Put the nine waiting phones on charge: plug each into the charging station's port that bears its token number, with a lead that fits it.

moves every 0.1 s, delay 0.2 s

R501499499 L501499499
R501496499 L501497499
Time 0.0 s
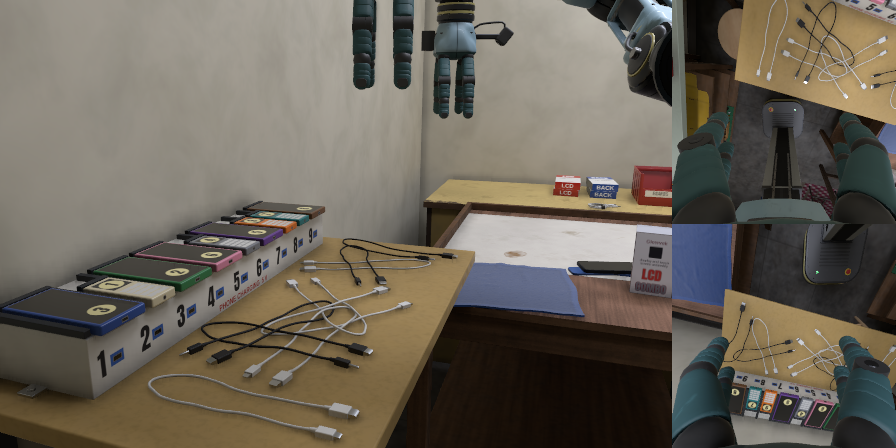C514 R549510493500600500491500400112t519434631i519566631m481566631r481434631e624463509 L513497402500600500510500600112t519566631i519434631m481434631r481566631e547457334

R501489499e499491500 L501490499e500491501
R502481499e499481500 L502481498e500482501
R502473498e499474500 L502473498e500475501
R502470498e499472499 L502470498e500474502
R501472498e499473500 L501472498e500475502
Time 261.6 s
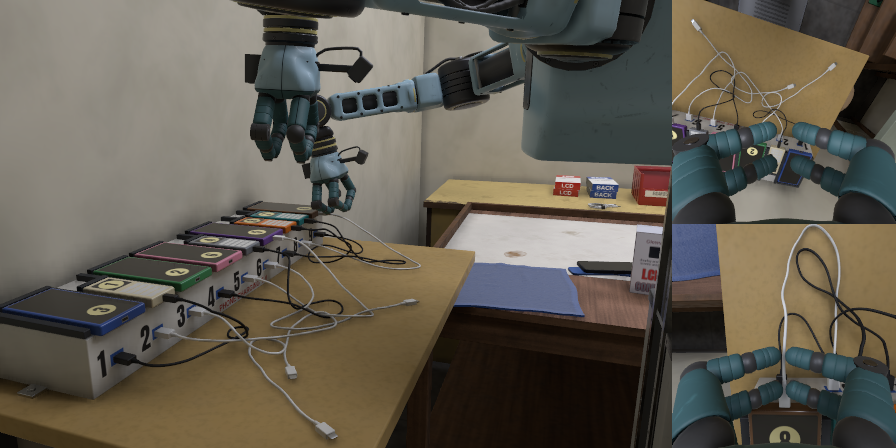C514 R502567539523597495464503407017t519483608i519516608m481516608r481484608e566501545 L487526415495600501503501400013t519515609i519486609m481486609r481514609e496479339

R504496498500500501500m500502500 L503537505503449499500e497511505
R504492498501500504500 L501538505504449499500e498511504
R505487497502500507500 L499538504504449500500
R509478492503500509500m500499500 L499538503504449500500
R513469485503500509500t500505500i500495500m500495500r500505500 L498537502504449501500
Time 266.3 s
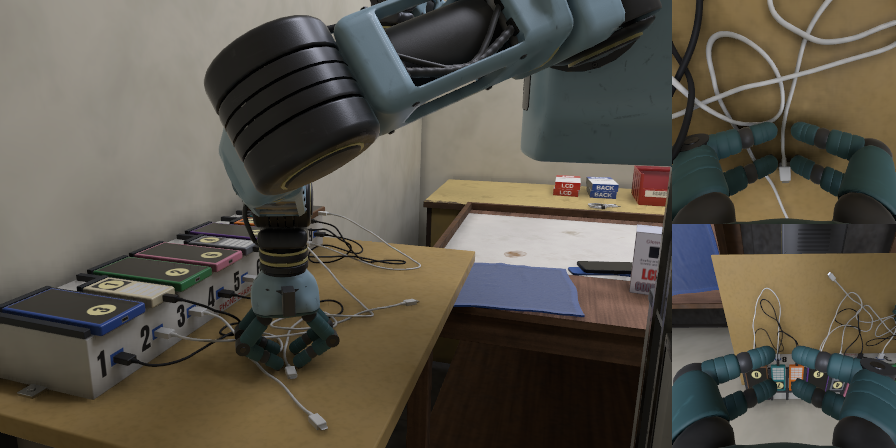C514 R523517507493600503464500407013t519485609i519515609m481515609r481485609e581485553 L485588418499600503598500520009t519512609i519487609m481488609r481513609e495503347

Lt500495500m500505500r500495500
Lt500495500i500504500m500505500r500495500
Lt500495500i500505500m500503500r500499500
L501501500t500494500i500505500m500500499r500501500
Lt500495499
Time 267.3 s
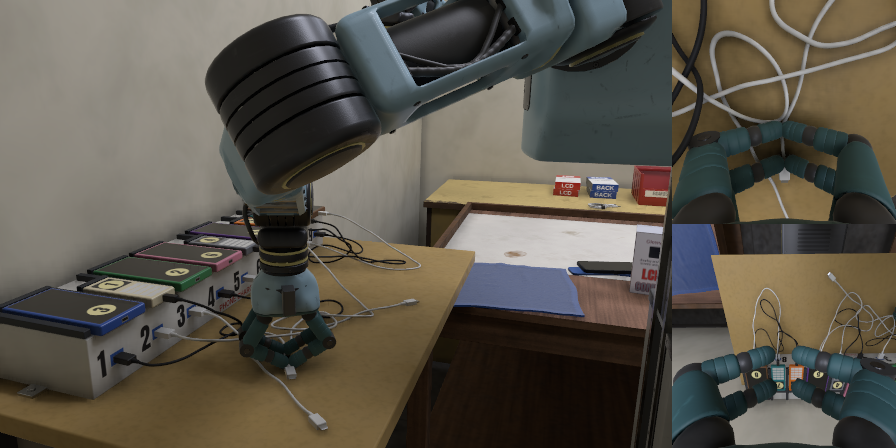C514 R523517507493600503464500407013t519485609i519515609m481515609r481485609e581485553 L485588418499600503598500520000t519504611i519493611m481493609r481508609e495503347

L501493499r500486488
L501485499r500486488e498491498
L501481500i500517485m500514487r500486487
L501482500t500488489i500517484m500515486
L501487500i500518484r500485486
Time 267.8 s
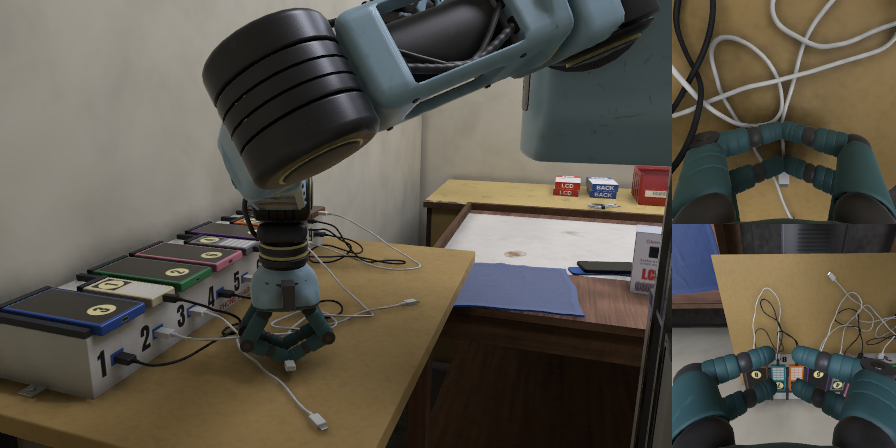C514 R522517507493600503464500407013t519485609i519515609m481515609r481485609e581485553 L485584418499600503598500520000t519503609i519493609m481495608r481506608e495501346

Lt500487488i500518483m500516485r500484485
hold
Li500519482m500517484r500483484
Lt500487487i500519481m500517483
Lt500486487i500520481r500483483
L502498501500503500500t500486486i500520480m500518482r500482482
L505495503500508500500
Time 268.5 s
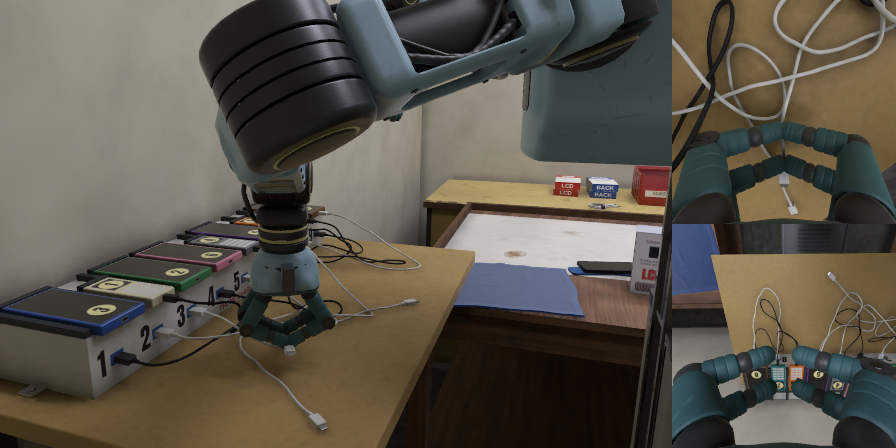C514 R522517507493600503464500407013t519485609i519515609m481515609r481485609e581485553 L485581418499600503598500520000t519503609i519493609m481495608r481506608e494500345

L509490507500518500500
L513485511500530500500
L513482514501540500500
L510481517501546500500
L504482517501548500500e491491515
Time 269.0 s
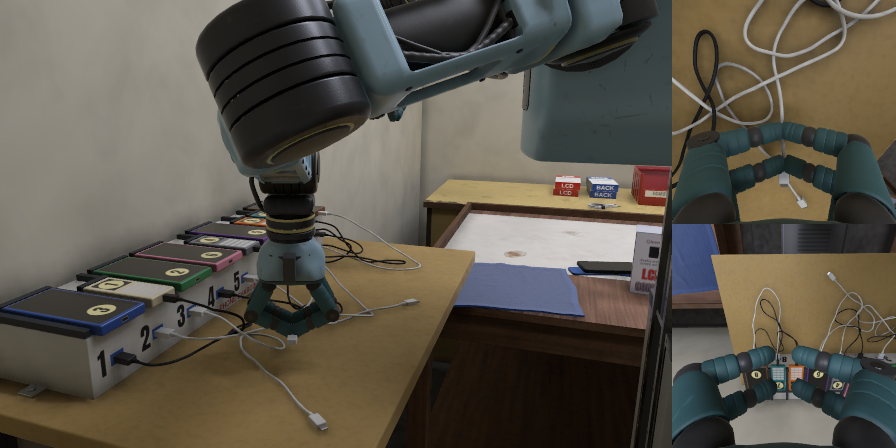C514 R522517507493600503464500407013t519485609i519515609m481515609r481485609e581485553 L488577421500600503600500496000t519503609i519493609m481495608r481506608e494499346

L499483518501549499500e490490517
L494484517501550499500e490488518
L491485515501550498500
L486486512502549497500
L481488509502549495500
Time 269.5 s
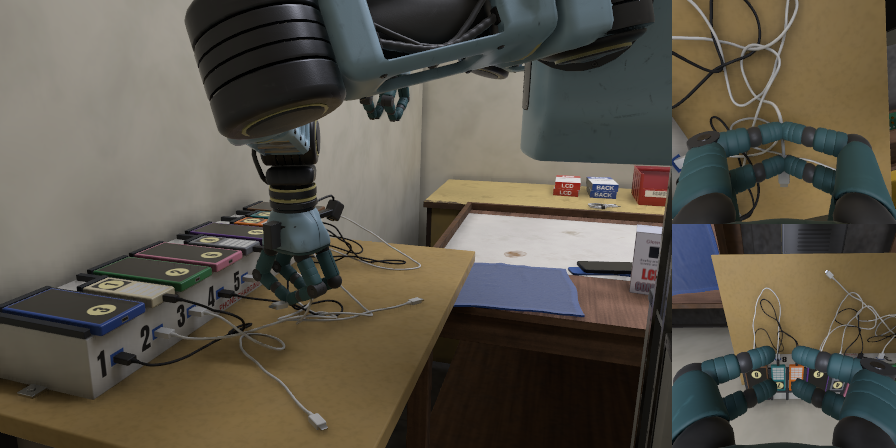C514 R522517507493600503464500407013t519485609i519515609m481515609r481485609e581485553 L488570429503600503572500430000t519503609i519493609m481495608r481506608e490495352

L477490506502549494500
L473491504502549493500
L471493504501547492500
L470495504500544493500
L472500505500535494500e494499529
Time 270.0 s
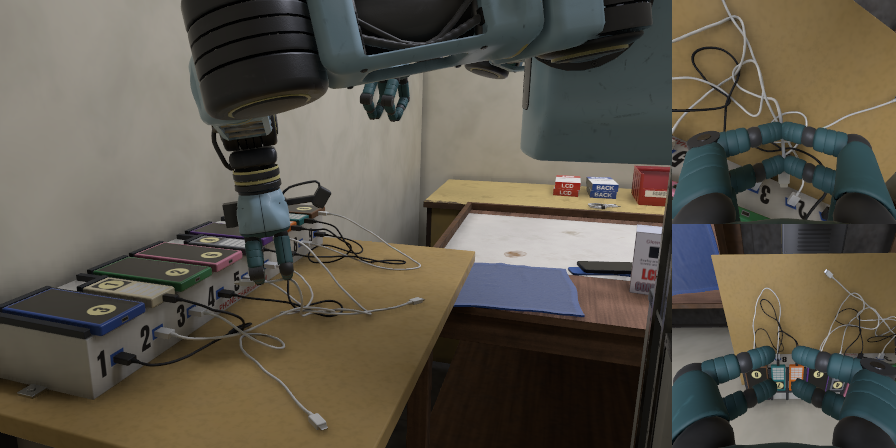C514 R522517507493600503464500407013t519485609i519515609m481515609r481485609e581485553 L479565432514599500506499400000t519503609i519493609m481495608r481506608e488493359

L475505505500524497500
L481507504500514499500
L487505503
L493503501
L497501501
